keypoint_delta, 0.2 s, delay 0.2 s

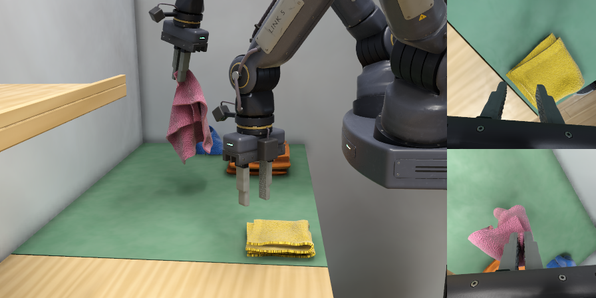R -109 110 1144, -19 96 18, -72 -26 65, 7. L 51 301 820, 0 100 0, 78 0 62, 40. Base. Camera 1192, 0 25 97, 100 2 0

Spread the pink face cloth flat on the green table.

R500500500503502498496499503 L500500500 B500500500
